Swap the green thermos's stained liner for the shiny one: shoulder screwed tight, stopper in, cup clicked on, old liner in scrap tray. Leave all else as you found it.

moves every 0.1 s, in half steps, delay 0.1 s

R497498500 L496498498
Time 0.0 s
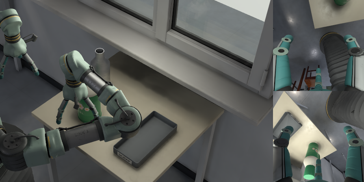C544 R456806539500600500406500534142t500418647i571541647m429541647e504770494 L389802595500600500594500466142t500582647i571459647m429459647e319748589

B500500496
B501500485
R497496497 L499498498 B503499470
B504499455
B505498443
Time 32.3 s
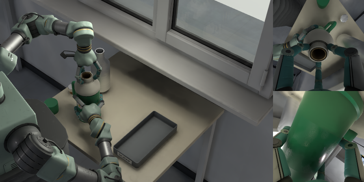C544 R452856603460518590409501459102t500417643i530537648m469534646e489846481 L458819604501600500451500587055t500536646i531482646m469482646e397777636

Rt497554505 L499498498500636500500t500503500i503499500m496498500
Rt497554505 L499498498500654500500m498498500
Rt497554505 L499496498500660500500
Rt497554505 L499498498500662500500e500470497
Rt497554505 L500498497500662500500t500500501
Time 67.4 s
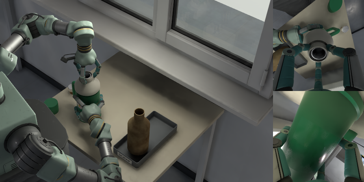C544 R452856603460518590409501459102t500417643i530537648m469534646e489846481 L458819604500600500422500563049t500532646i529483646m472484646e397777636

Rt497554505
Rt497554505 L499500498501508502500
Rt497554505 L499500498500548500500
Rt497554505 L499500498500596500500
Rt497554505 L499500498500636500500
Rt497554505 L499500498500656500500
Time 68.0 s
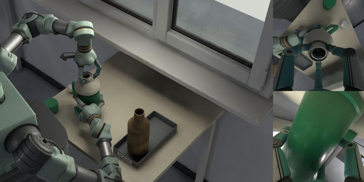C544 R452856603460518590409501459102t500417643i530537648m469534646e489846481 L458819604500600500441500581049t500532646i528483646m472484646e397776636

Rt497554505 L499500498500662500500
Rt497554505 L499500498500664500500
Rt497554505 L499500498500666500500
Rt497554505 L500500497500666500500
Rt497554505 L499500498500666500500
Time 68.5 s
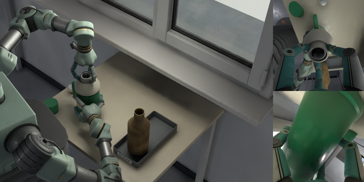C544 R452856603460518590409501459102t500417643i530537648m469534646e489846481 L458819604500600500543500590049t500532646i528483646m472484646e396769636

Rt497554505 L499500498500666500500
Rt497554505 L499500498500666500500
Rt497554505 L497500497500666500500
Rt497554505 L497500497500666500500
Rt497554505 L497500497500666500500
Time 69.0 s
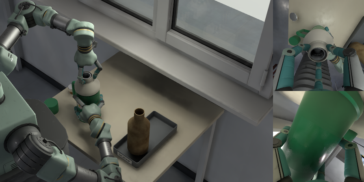C544 R452856603460518590409501459102t500417643i530537648m469534646e489846481 L458819604500600500600500504049t500532646i528483646m472484646e395762635

Rt497554505 L497500497500666500500
Rt497554505 L497500497499666498500
Rt497554505 L497500500499666498500
Rt497554505 L497500500500666500500
Rt497554505 L497500500500666500500
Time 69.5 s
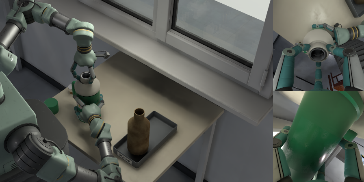C544 R452856603460518590409501459102t500417643i530537648m469534646e489846481 L458819604500600500550500413049t500532646i529483646m472484646e394757634

Rt497554505 L497500500500660500500t500481493i475514489m525513489
Rt497554505 L497500500500626500500t500493498i491505497m509505497
Rt497554505 L497500500500582500500t500501500i501500500m499500500
Rt497554505 L499500498500538500500t500502500i501499500m498499500
Rt497554505 L499500498500502500500t500503500i502499500m497499500
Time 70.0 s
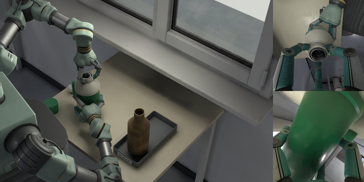C544 R452856603460518590409501459102t500417643i530537648m469534646e489846481 L458820604501600500466500406052t500534646i530482646m471483646e394753633

Rt497554505 L499500498500448500500t500504500i503498500m497498500
Rt497554505 L499500498500398500500t500505500i504498500m495497500
Rt497554505 L502498499500362500500m496498500
Rt497554505 L502498499500344500500
Rt497554505 L502496499500338500500e505530506
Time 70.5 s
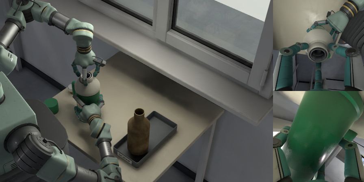C544 R452856603460518590409501459102t500417643i530537648m469534646e489846481 L458820604500600500513500401063t500539646i534480646m466480646e394754634

Rt497554505 L500498500500334500500
Rt497554505 L499496498500334500500
Rt497554505 L499498498500334500500
Rt497554505 L499498498500334500500
Rt497554505 L499498498500334500500
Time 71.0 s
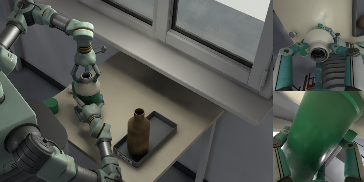C544 R452856603460518590409501459102t500417643i530537648m469534646e489846481 L458820604500600500594500465064t500540646i535480646m465480646e394760635

Rt497554505 L499498498501334502500
Rt497554505 L500498497501334502500
Rt497554505 L500498497501334502500
Rt497554505 L500498497500334500500
Rt497554505 L499498498500334500500
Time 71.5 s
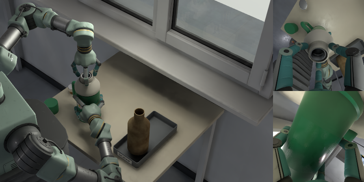C544 R452856603460518590409501459102t500417643i530537648m469534646e489846481 L458820604500600500574500567064t500540646i535480646m465480646e395765635

Rt497554505 L499498498502334499500
Rt497554505 L499498498501334502500e508542501
Rt497554505 L500498497501334502500t500497500i497502500m503502500
Rt497554505 L500498497500334500500t500496500i496502500m504502500
Rt497554505 L500498497500342500500t500496500
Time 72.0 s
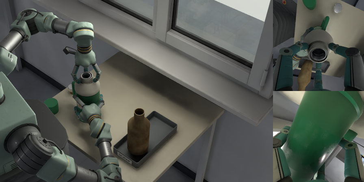C544 R452856603460518590409501459102t500417643i530537648m469534646e489846481 L458820604500600500474500597061t500538646i534481646m466481646e396772636

Rt497554505 L499498498500382500500t500496500i496502500m504502500
Rt497554505 L499498498500430500500t500496500i496502500m504502500
Rt497554505 Lt500496500i496502500m500500501
Rt497554505 Li495503499m505504499
Rt497554505 Lt500487495i482510493m518511493
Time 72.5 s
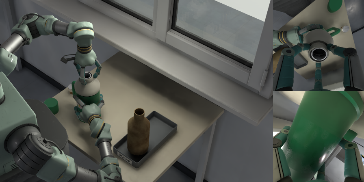C544 R452856603460518590409501459102t500417643i530537648m469534646e489847481 L458820604500600500423500563054t500534647i530482647m469482647e397777636

Rt497554505 Lt500477491i471517486m530518485
Rt497554505 L499500498500508500500t500475489i468519482m533519482
Rt497554505 L499500498501548502500i468519483
Rt497554505 L499500498501596502500i470518484m530517484
Rt497554505 L499500498501634502500
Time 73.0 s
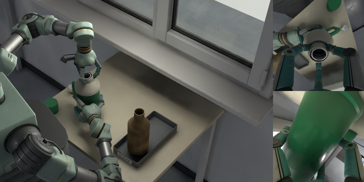C544 R452856603460518590409501459102t500417643i530537648m469534646e489847481 L458820604500600500429500571049t500532646i528483646m471484645e397777636

Rt497554505 L500500500500654500500
Rt497554505 L499500498500662500500
Rt497554505 L499500498500664500500
Rt497554505 L499500498500666500500
Rt497554505 L499500498500666500500
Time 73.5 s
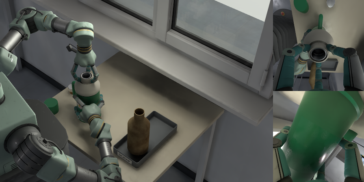C544 R452856603460518590409501459102t500417643i530537648m469534646e489847481 L458820604500600500522500597049t500532646i527483646m471484646e396770636

Rt497554505 L499500498500666500500
Rt497554505 L499500498502666499500
Rt497554505 L499500498502666499500
Rt497554505 L499500498502666499500
Rt497554505 L499500498500666500500
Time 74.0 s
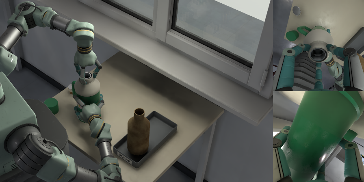C544 R452856603460518590409501459102t500417643i530537648m469534646e489847481 L458820604500600500597500525049t500533646i527483646m471484645e395763635

Rt497554505 L499500498500664500500
Rt497554505 L499500498500664500500
Rt497554505 L499500498499666498500
Rt497554505 L499500498499666498500
Rt497554505 L499500498499666498500
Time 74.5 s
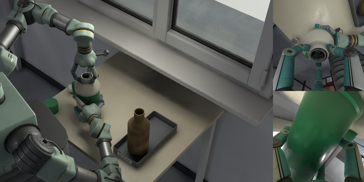C544 R452856603460518590409501459102t500417643i530537648m469534646e489847481 L458820604500600500567500426049t500533646i527484646m471484645e394758634

Rt497554505 L499500498500666500500
Rt497554505 L499500498500658500500t500481493i478514490m524513490
Rt497554505 L497500500500624500500t500493498i492505498m508505498
Rt497554505 L497500500498582501500t500501500i501500500m499500500
Rt497554505 L497500500498540501500t500502500i501499500m498499500
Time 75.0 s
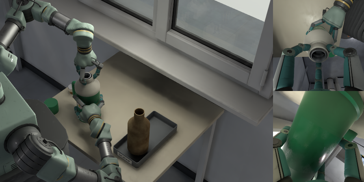C544 R452856603460518590409501459102t500417643i530537648m469534646e489847481 L458820604501600500474501403050t500533646i528483646m471484646e394754633

Rt497554505 L499500498498502501500t500503500i502498500m497498500
Rt497554505 L499500498500448500500t500503500i503498500m497498500
Rt497554505 L499500498500398500500
Rt497554505 L499498498500360500500
Rt497554505 L499496498500344500500t500501500i502499500
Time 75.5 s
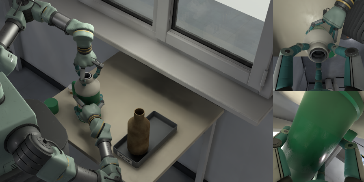C544 R452856603460518590409501459102t500417643i530537648m469534646e489847481 L458821604500600500492500400059t500538646i532481646m467482646e394754633

Rt497554505 L499496498500338500500
Rt497554505 L499498498500334500500t500501500m499499500e504532507
Rt497554505 L502498499500334500500t500501501i501500501m499499501
Rt497554505 L500498497500334500500t500501501i501500501
Rt497554505 L499498498501334502500
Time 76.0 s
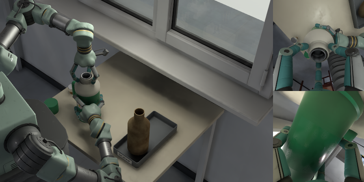C544 R452856603460518590409501459102t500417643i530537648m469534646e489846481 L458821604500600500584500446062t500539647i534480646m466481646e394759635

Rt497554505 L499498498501334502500t500501500m500499500
Rt497554505 L499498498501334502500
Rt497554505 L500498497500334500500
Rt497554505 L499498498502334499500
Rt497554505 L499498498502334499500
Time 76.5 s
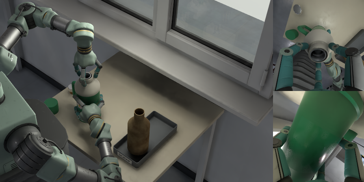C544 R452856603460518590409501459102t500417643i530537648m469534646e489846481 L458821604500600500587500549063t500540647i534480647m466480647e395764635

Rt497554505 L499498498501334502500
Rt497554505 L500498497500334500500
Rt497554505 L500498497500334500500e514544498
Rt497554505 L500498497500334500500t500495500i496502500m503502500
Rt497554505 L499498498500334500500m504503500
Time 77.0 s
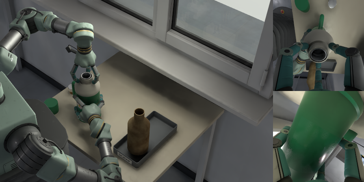C544 R452856603460518590409501459102t500417643i530537648m469534646e489846481 L458821604500600500496500600063t500540647i534480647m466480647e396771636

Rt497554505 L499498498500340500500t500495500i496503500
Rt497554505 L499498498500382500500t500495500i496503500m504503500
Rt497554505 L499498498500430500500t500495500i496503500m500501500
Rt497554505 Lt500499500i498500500m501501500
Rt497554505 Lt500493498i490505497m509506497
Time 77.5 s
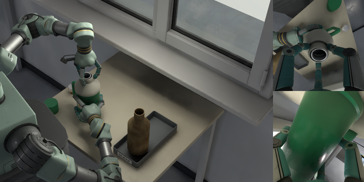C544 R452856603460518590409501459102t500417643i530537648m469534646e489846481 L458820604500600500424500565054t500534647i531483647m469482647e397777636

Rt497554505 Lt500492497i489506496m511507497
Rt497554505 Lt500490497i487507496m513508496
Rt497554505 L500500500500506500500t500490497i486508495m514508496
Rt497554505 L500500500501546502500t500489497i485509495m515508495
Rt497554505 L499500498501590502500t500488496i484509494m516509494
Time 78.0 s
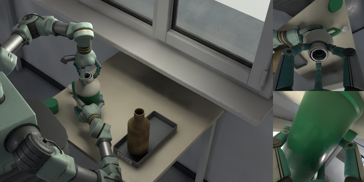C544 R452856603460518590409501459102t500417643i530537648m469534646e489846481 L458820604500600500423501564053t500533647i530482647m469483647e397778636

Rt497554505 L499500498501628502500t500487496i483510494m517509494
Rt497554505 L499500498500646500500i482511494m519510494
Rt497554505 L499500498500654500500t500486495i481512493m520510493
Rt497554505 L499500498500656500500t500485495i480512492m521511492
Rt497554505 L500502497500656500500t500484494i479513491m522511491
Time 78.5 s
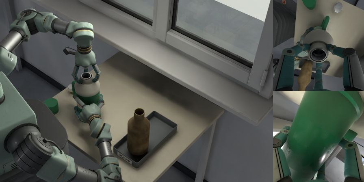C544 R452856603460518590409501459102t500417643i530537648m469534646e489846481 L458820604500600500496500600052t500532646i529482647m468483647e396772636

Rt497554505 L500502497502656499500t500483494i478513491m523512491
Rt497554505 L500502497502656499500t500482493i477514490m525512490
Rt497554505 L499502498502658499500
Rt497554505 L499502498502658499500t500480493i475515489m526514489
Rt497554505 L499502498502658499500t500480492i474516488m527514488
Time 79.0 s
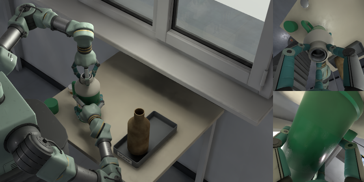C544 R452856603460518590409501459102t500417643i530537648m469534646e489846481 L458821604500600500583500555052t500532646i529482647m468483647e395766636

Rt497554505 L497502497502658499500t500479492i473516487m529515488
Rt497554505 L497502497502658499500t500478492i472517487m530515487
Rt497554505 L497502497500656500500t500477491i471518486m531516486
Rt497554505 L497502497499656498500t500476490i470518485m531516485
Rt497554505 L497502497499656498500t500475490i469518484m532517485
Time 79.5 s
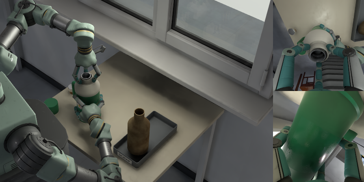C544 R452856603460518590409501459102t500417643i530537648m469534646e489846481 L458821604500600500590501456052t500532646i529482647m468484647e395760635

Rt497554505 L499502498499656498500t500474489i469519483m533517484
Rt497554505 L496502498499644498500i468520483m532517484
Rt497554505 L497502500497630500500t500473488i467520481m532517483
Rt497554505 L497502500497612500500
Rt497554505 L497502500498596501500
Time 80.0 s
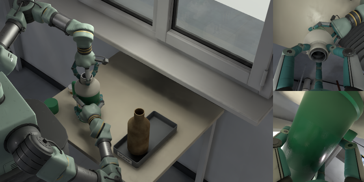C544 R452856603460518590409501459102t500417643i530537648m469534646e489846481 L458821604501600501516501401050t500532646i529482647m470485646e394755634

Rt497554505 L497502500498580501500
Rt497554505 L497502500498568501500
Rt497554505 L497502500498548501500i469521482m533515484
Rt497554505
Rt497554505 Li473524484m535512484
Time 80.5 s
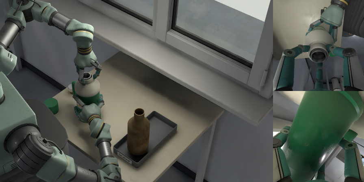C544 R452856603460518590409501459102t500417643i530537648m469534646e489846481 L458821604501600501470501405049t500532646i525480646m468488646e394754633

Rt497554505 Li475525484m536511484
Rt497554505
Rt497554505 Li476527484m537509484
Rt497554505 Lt500480492i478518489m527511489
Rt497554505 L497500500t500493498i493508498m510503498
Rt497554505 L497498500t500501500i501500500m499500500
Rt497554505 Lt500502500i502499500m499499500
Rt497554505 L497496500t500502500i503498500m498498500
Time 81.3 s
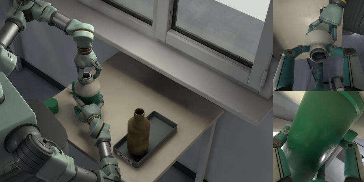C544 R452856603460518590409501460102t500417643i530537648m469534646e489847481 L458821604500600500467501406051t500534646i525479646m467489646e394753633

Rt497554505 Lt500503500i503498500m497497500
Rt497554505 L499490498t500509500i510497501m493492501
Rt497554505 L499466498500498500500i511499501m495492501
Rt497554505 L503440503500494500500t500499500i503504500m502495500
Rt497554505 L513424521500484500500t500489499i490510498m513503498
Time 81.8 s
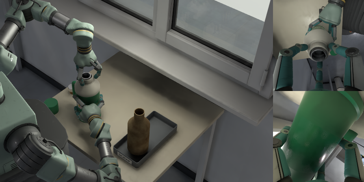C544 R452856603460518590409501459102t500417643i530537648m469534646e489847481 L458820604500600500466500406068t500542647i534476647m462482647e394753633

Rt497554505 L526424546500474500500t500497500i498503500m504500500
Rt497554505 L540448577500462500500t500497500i497503500m504501500
Rt497554505 L546478603500456500500t500502501i502499501m499499501
Rt497554505 L541514618500452500500
Rt497554505 L528544621501450502500
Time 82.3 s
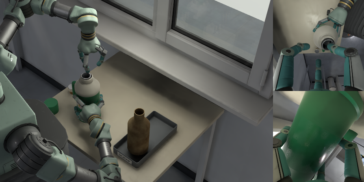C544 R452856603460518590409501459102t500417643i530537648m469534646e489846481 L463808614500600500483500402056t500536647i531482646m469482646e394747631

Rt497554505 L503568614501450502500
Rt497554505 L479584602503450500500
Rt497554505 L453596583502450499500
Rt497554505 L434602564502450499500
Rt497554505 L420604545502450499500
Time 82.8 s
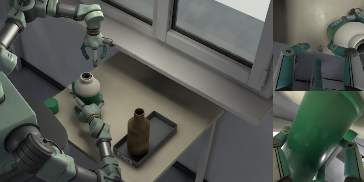C544 R452856603460518590409501459102t500417643i530537648m469534646e489846481 L463821635500600500516500401057t500537647i531482647m468482647e393756634

Rt497554505 L410604530502450499500
Rt497554505 L405604515500450500500
Rt497554505 L403606507500450500500
Rt497554505 L407608499500452500500
Rt497554505 L414608495500452500500
